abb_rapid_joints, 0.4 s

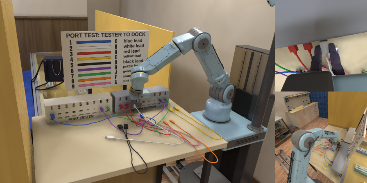R joints -13 35 -21 96 -23 58 75, 589 -71 58, 0 -30 -95, -100 1 -1, 16. Torso joints 429. Base. Camera 1057 973 599, -39 -84 -38, -91 41 5
MoveAbsJ [-12.9,34.7,-21.0,96.5,-22.7,57.5,75.5], vmax, fine, tool0;
g_MoveTo 15.9;
Set_torso [429.0];
Set_base [0.0,0.0,0.0];

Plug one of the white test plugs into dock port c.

MoveAbsJ [-12.0,34.7,-21.0,96.3,-22.6,57.4,74.7], vmax, fine, tool0;
g_MoveTo 0.3;
